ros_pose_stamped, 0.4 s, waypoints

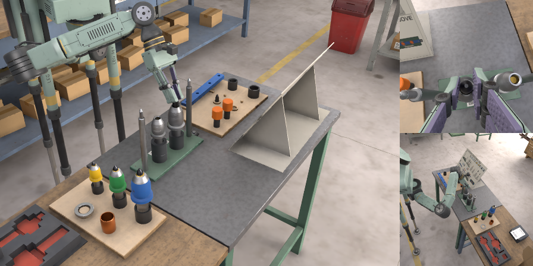R 704 56 999, 53 7 -84, 13 -99 0, 18. Base. Camera 1595 -533 1633, -64 49 -59, 60 80 2
pose: {position: {x: 0.7035, y: 0.0563, z: 0.9994}, orientation: {x: -0.958, y: -0.063, z: -0.280, w: 0.016}}
gripper: {position: 0.0176}
base: {forward: 0.0000, left: 0.0000, turn_left: 0.000}

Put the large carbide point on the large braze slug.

pose: {position: {x: 0.7037, y: 0.0564, z: 0.9902}, orientation: {x: -0.958, y: -0.062, z: -0.280, w: 0.016}}
gripper: {position: 0.0000}
